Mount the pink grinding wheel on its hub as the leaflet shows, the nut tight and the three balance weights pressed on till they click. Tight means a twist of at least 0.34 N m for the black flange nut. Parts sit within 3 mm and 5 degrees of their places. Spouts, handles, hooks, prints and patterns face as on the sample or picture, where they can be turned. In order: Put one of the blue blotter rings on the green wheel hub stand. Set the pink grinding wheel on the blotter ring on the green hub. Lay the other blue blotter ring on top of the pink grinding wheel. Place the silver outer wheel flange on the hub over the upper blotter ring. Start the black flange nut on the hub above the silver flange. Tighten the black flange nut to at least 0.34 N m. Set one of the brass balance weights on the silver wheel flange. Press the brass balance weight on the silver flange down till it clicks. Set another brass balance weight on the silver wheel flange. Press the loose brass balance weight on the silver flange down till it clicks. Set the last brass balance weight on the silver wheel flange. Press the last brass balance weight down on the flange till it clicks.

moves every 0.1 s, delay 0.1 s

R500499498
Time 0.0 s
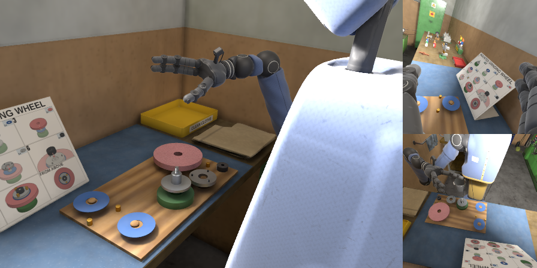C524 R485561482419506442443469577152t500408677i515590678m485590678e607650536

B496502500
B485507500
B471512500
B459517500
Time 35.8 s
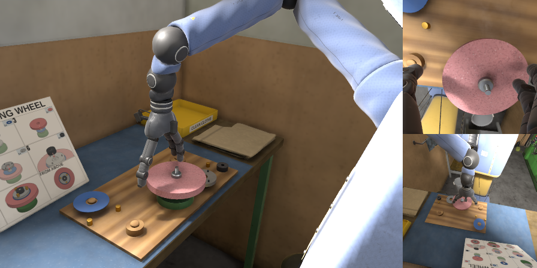C524 R476621460500600500547500588152t500412677i515600673m485584678e565494510

R459498488t500510500m500489500e464501481
R459501488500499501500m500488500e465505482
R459504488500499501500t500508500m500488500
R459505488t500505500m500488500
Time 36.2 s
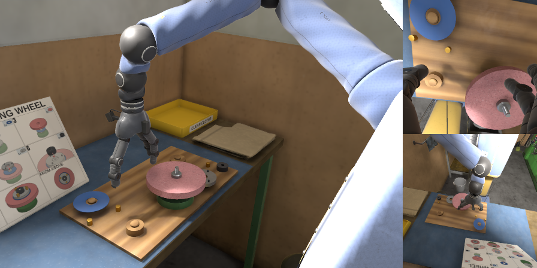C524 R456621455501600500546499589138t500423677i515600673m485567678e545495499

R460508488t500504500m500488500
R461512488500499500500t500504500m500488500
R463515489t500504500m500495500
R471520491501499501500t500505500m500496500
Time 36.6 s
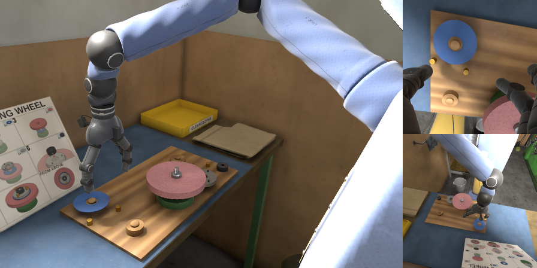C524 R440624451501600500545499589127t500428677i515600673m485554678e533499492

R480522494t500505500m500498500
R490516496t500505500
R497508498t500505500
R500503498t500504500
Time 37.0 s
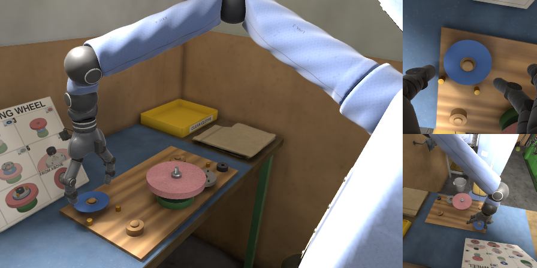C524 R431633448501600501544499590119t500435677i515600673m485551678e524506488

Rt500504500
hold
Rt500503500
hold
Rt500502500
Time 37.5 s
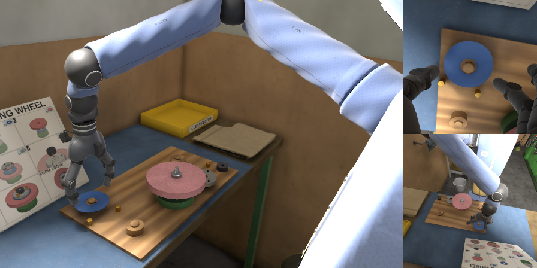C524 R431634448500600501544499590113t500440677i515600673m485551678e524506488

R500498499t500502500
hold
R500500499t500495501i500494503m500496500
R500505499t500490500i500498501m500499500
R501509499t500499499i500490505
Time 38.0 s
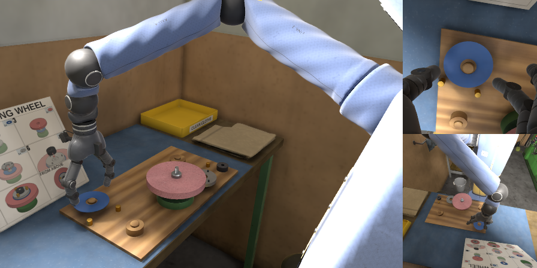C524 R430635448500600501544499590114t500437678i515597674m485549678e524507488

R501511498t500505499i500488504
R500510498m500501500
R500508499t500505500i500490501e496505499
R501505499i500487500
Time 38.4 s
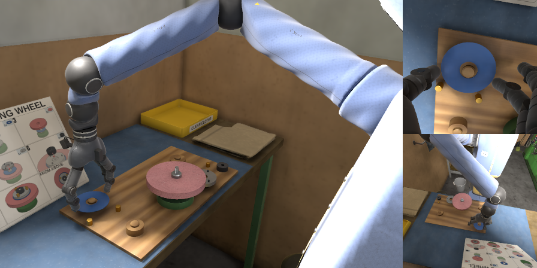C524 R430640448500600501544499590103t500441677i515585678m485549678e523509488

Rt500502500i500488500
Rt500503500i500488500
Rt500504500i500488500
Rt500505500i500488500
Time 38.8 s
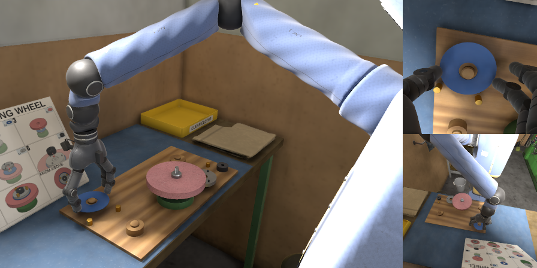C524 R431640448500600501544499590094t500444677i515571678m485550678e522509488

Ri500488500
R500499499t500498500i500488500
Rt500499500i500495500m500499500
Rt500512499i500494500m500490499
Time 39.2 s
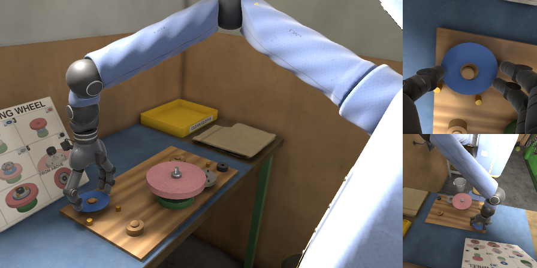C524 R431641448500600501544499590084t500446677i515555678m485549678e522510488

Rt500505500i500496500m500495500
Rt500505500i500488500m500495500
Rt500499500i500488500m500500501
Rt500502500i500501500m500499500
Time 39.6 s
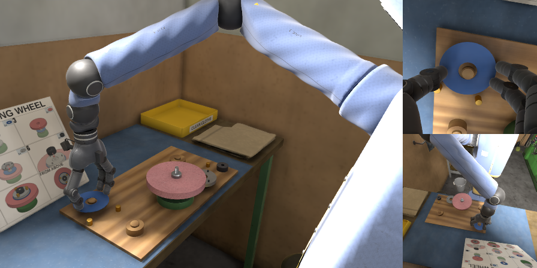C524 R431641448500600501544499590072t500452676i515548678m485545678e522510488

Rt500505500i500502500m500496500
hold
hold
R500496499
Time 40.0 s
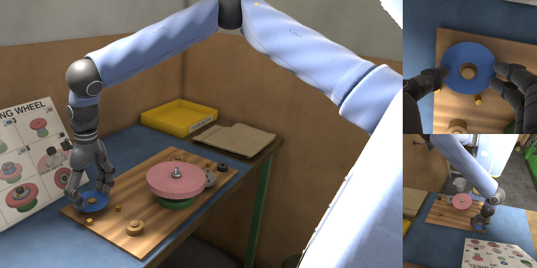C524 R431640448500600501544499590071t500453677i515548678m485545679e523510488

R500492499
R503482499500502500500
R509472501500506500500
R522466504500511500500
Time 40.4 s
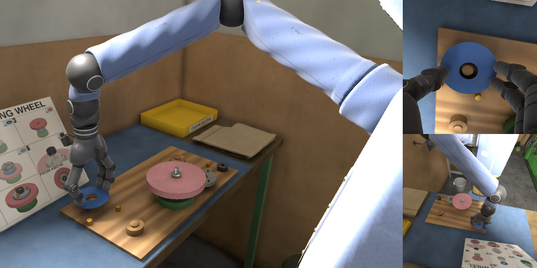C524 R431635449500600501546499589071t500454677i515548678m485545679e524508488

R534466507500514500500
R542469510500517499500
R545475510500518499500
R548479511500519499500e541490523
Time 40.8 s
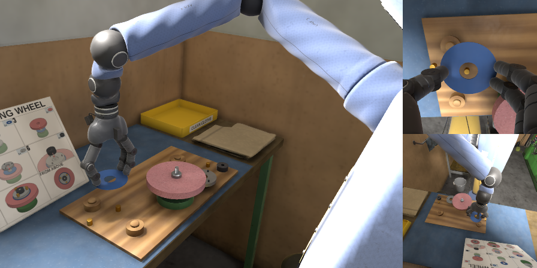C524 R449621453500600501567499574071t500454677i515548678m485545679e542499499

R550481512500519499500
R551484512500518499500
R551487512500518499500
R551491512500519499500e545497520
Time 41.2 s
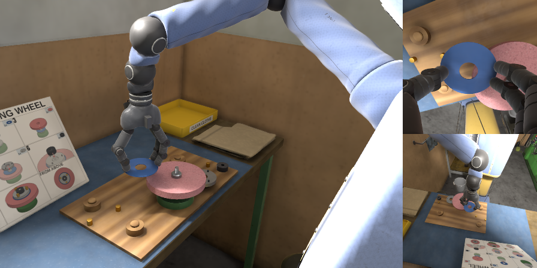C524 R468615458499600501583500556071t500454677i515548678m485545679e557496507

R549493512500519498500e544485510
R542498509499517498500e538488508
R532503506500515499500e528500510
R519506504500511499500e515506509
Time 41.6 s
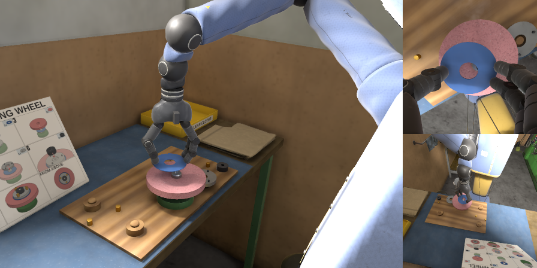C524 R489614464500600500596500529071t500454677i515548678m485545679e578492514

R508506501500507499500
hold
hold
hold
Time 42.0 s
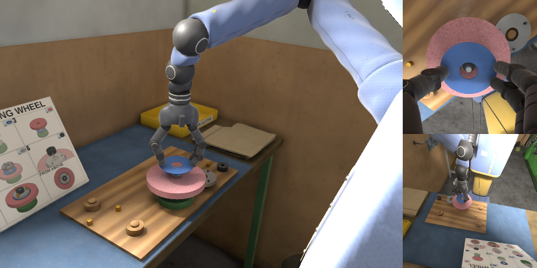C524 R491616465501600500597499523071t500454677i515548678m485545679e580493515

hold
R501504499499500500500
R501509500498500501500
R500512500
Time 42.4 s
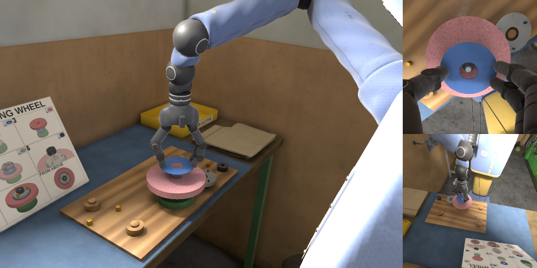C524 R491617465501600499597499523071t500454677i515548678m485545679e580494515

R500512499499500501500
R500512498499500500500
R500510498
R500507498
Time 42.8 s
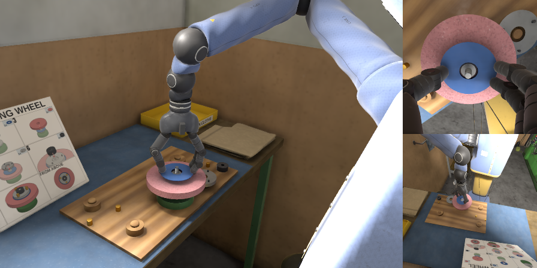C524 R491622465500600497597500523071t500454677i515548678m485545679e580498517

R500505498
R501502499
hold
hold
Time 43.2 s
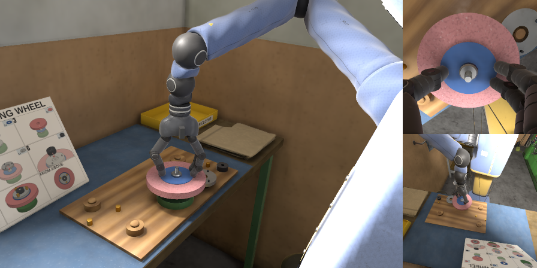C524 R491625465500600497597500523071t500454677i515548678m485545679e579500518

hold
Rt500503500m500496500
R500497499t500499500i500502500m500501500
Rt500494500i500504500m500506500
R500497498t500492500i500505500m500508499
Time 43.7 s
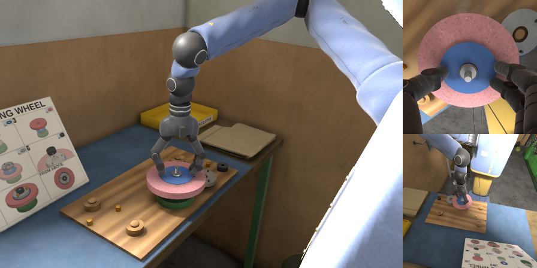C524 R491624465500600497597501523073t500452677i515549678m485546679e579500518

hold
hold
hold
hold
R500496499t500496500i500504500m500504500
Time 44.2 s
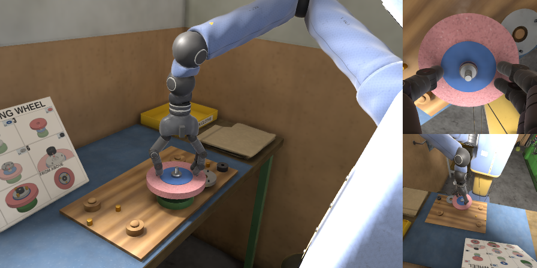C524 R491624465500600497597501523085t500446677i515553678m485553678e579500518

R501491499t500491500i500509500m500509500
R503482502500504500500m500508500e511491498
R508474506500508500500
R518471516501515500500
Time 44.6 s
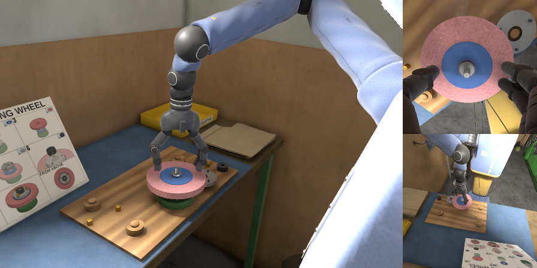C524 R492619466500600497598501519100t500438677i515560678m485560678e581498517

R528476525501521499500
R533490532501525499500e544505511
R533506533501526498500e539513512
R527525526501527498500e526521513
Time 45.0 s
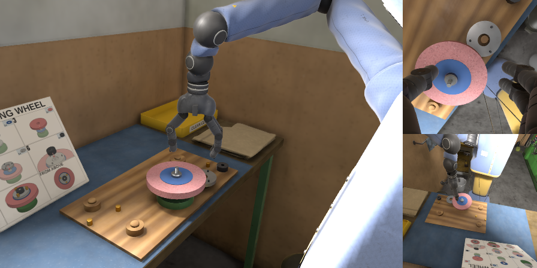C524 R504612478500600498599500487102t500437677i515561678m485561678e598496520

R518538517501527498500
R510538508501525498500
R505532502501522499500
R502520500501516499500
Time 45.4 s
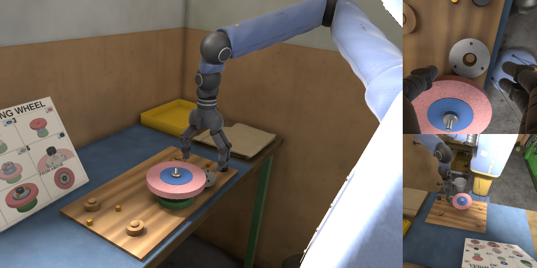C524 R511629485502600498585498447102t500437677i515561678m485561678e604508526

R501509499501509500500
R500502498501504500500
hold
R500499499
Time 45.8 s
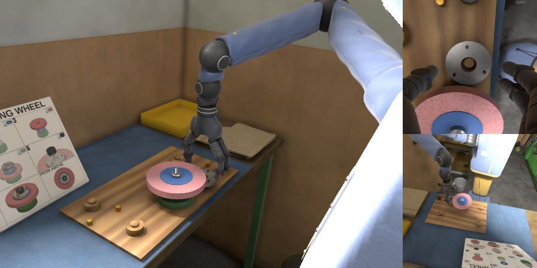C524 R511632485502600499580498439102t500437677i515561678m485561678e603510527

hold
R500500499
R501505500e501503501
R501512501e501507503
R501516500e499510504
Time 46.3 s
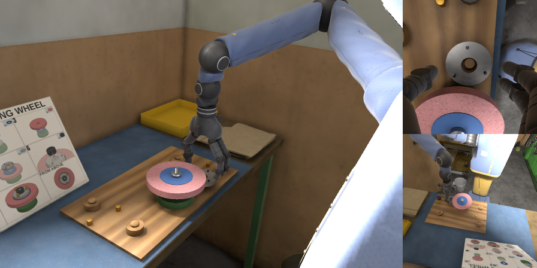C524 R511633486502600499580498440102t500437677i515561678m485561678e603510527

R501516499
R500513499
R500508499
R501503499
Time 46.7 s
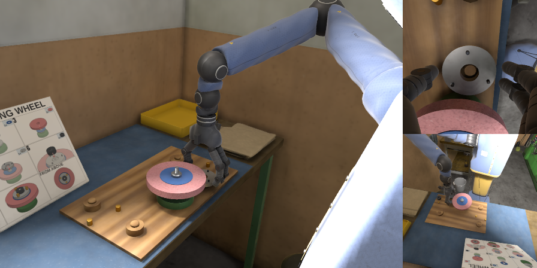C524 R512640486502600499580498440102t500437677i515561678m485561678e601514528

hold
R500499498
hold
hold
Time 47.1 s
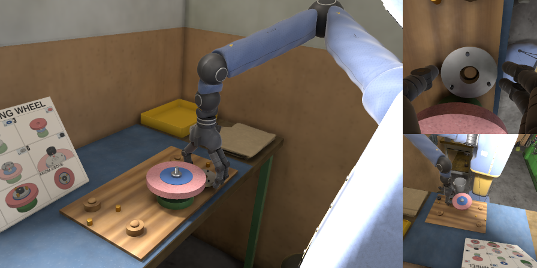C524 R512641486502600499580498440102t500437677i515561678m485561678e601515528

hold
Rt500510500i500492500m500491500
Rt500513500i500488500m500487500
Ri500488500m500488500
Rt500495500i500495500m500495500
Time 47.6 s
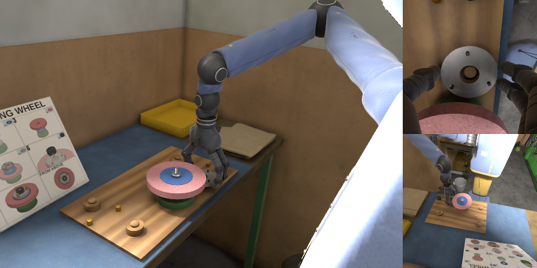C524 R512641486502600499580498440089t500444677i515555678m485554678e601515528

Rt500498500i500498500
Rt500508500i500493500m500492500
Rt500518499i500487499m500486499
Rt500519498i500486498m500485498
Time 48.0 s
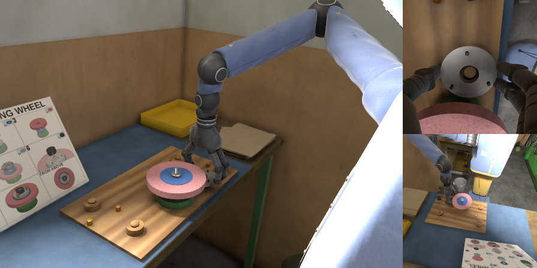C524 R512641486502600499580498440084t500444677i515550678m485550678e601515528

Rt500521497i500483498m500482498
Ri500483498m500481498
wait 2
R500496499
R500494499
R501491499
R502489499
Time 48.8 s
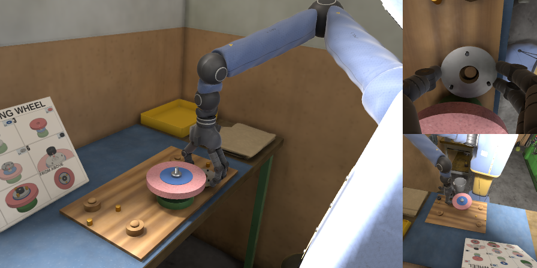C524 R512640487502600499580498440083t500444677i515550678m485550678e602514528

R503489502
R506489505
R509490508
R511490509
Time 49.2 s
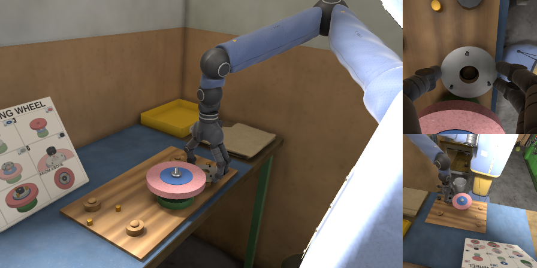C524 R514637489502600499580498440083t500444677i515550678m485550678e607513528

R510487509500499500500e518497500
R508481507500497500500e516493498
R504472502500495500500e512488496
R499466497500493500500e507485494
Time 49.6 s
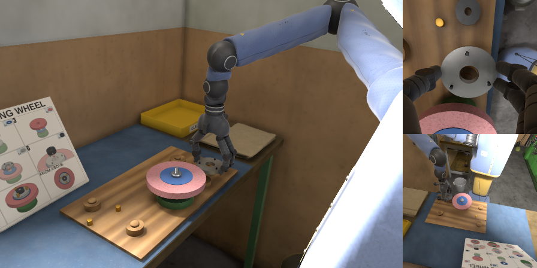C524 R518631493502600499582498442083t500444677i515550678m485550678e612511528

R491464491500490500500e497483493
R484466484500488499500e486481492
R475471475500487500500e472479489
R470478467500487500500e464481488
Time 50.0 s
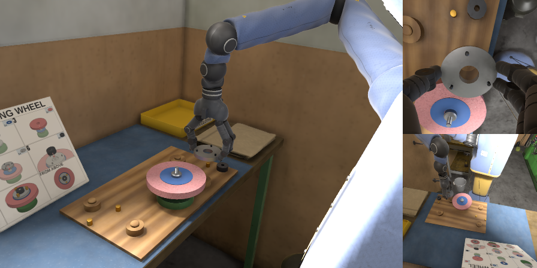C524 R513618488502600499590498456083t500444677i515550678m485550678e611503525

R466484463500488500500e458486488
R465491463500488500500e455490488
R468497467500489500500e459495490
R474501472500491500500e466498492
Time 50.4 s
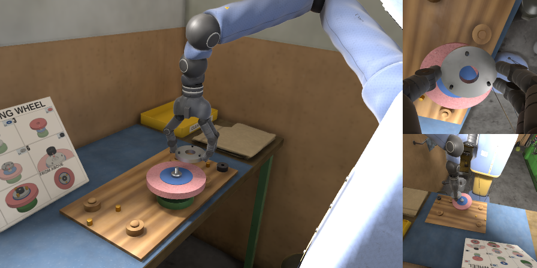C524 R498613473503600500596497473083t500444677i515550678m485550678e592496519

R481503479500493501500e476502495
R488503486500496501500e485503497
R494502492e493503500
R498500496e498503501
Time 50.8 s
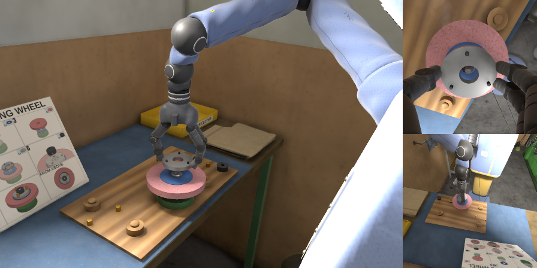C524 R491616465503600500598498482083t500444677i515550678m485550678e579495515

Re502503502
hold
hold
hold
R500502498
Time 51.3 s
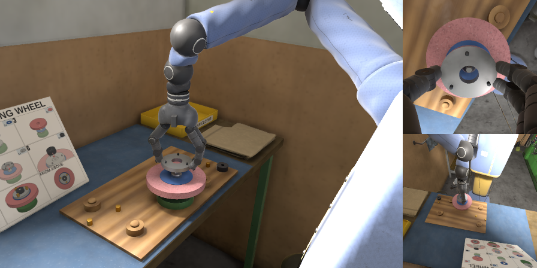C524 R491616465502600500598498482083t500444677i515550678m485550678e579495515

R500507498
R500511499
R500511499499500501500
R500511498e500508504
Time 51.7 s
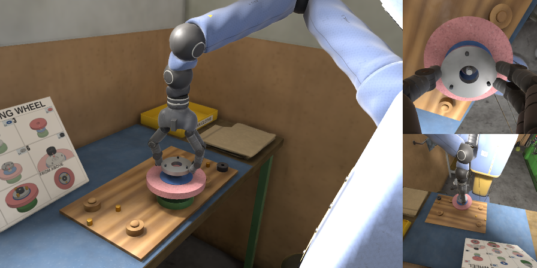C524 R490619465502600500598498481083t500444677i515550678m485550678e577498516

R500509498
R500506498
R500504498
hold
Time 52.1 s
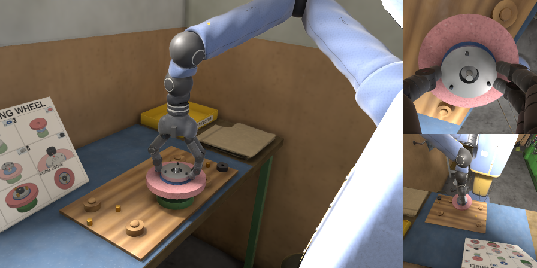C524 R491624465502600499598498481083t500444677i515550678m485550678e577500517

R500498499
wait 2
Rt500511499i500492499m500491499
Rt500499500i500499500m500499500
Rt500499500i500501500m500501500
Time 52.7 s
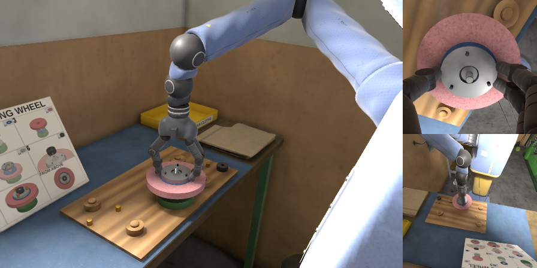C524 R490625465501600499598499482084t500444676i515550678m485550678e577501518

R500497498t500498500i500503500m500503500
R500497498t500497500i500504500m500504500
Rt500492500i500510500m500510500
Rt500493500
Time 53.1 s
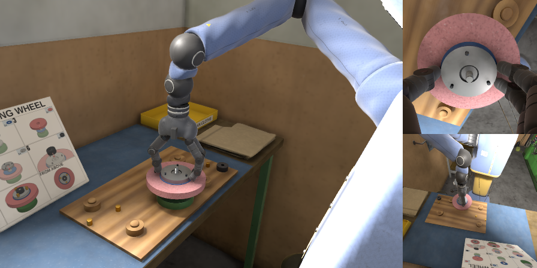C524 R490625465501600499598499481091t500440676i515554678m485554678e577501517

Rt500498500m500506500
hold
R500498499t500508500i500496500m500496500
R500495499t500516500i500488500m500488500
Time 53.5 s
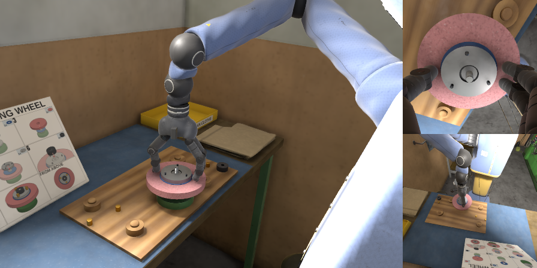C524 R490625465501600499598498481102t500436676i515561678m485561678e577501517

R501491499501499500500t500513500
R503483502501497500500t500496500i500488500m500488500
R508477507500494499500i500488500m500488500
R518480519500489499500i500488500m500488500
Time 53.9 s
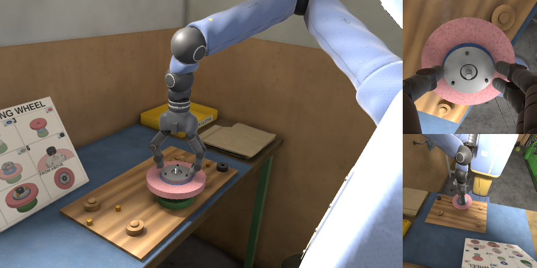C524 R491620466501600500599499485081t500444677i515548678m485548678e578498517

R527487531500484500500t500511499i500498499m500498499e542496508
R533498538500481500500t500504500i500498500m500498500e546502511
R534505539500480500500t500511500i500497500m500497500e545508512
R533510538500480499500t500512500e541512511
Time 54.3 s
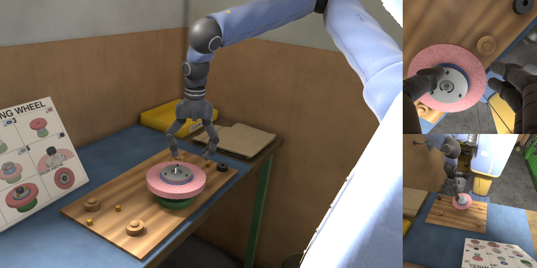C524 R505617482501600500599499513071t500447676i515540678m485540678e599497521

R532513538500480499500t500512500e540514510
R531515537501480500500t500504500i500496500m500495500e539516509
R531517536501479500500t500514497i500487497m500487497e538518509
R531520534501479500500t500503500i500498500m500498500e535519508
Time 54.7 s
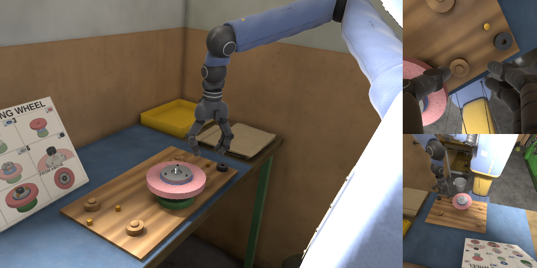C524 R517623497502600500592499539056t500458676i515536678m485536678e613502524

R529522532501480500500i500504501m500504501e531518506
R523521526501481500500
R516519518501483500500
R509513510501488500500
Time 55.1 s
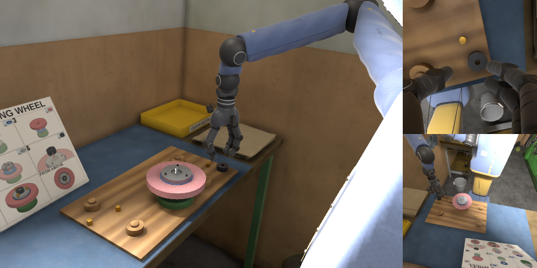C524 R529634512501600501575499566053t500461676i515537678m485537678e628510527

R504507503501493500500
hold
R500499498
hold
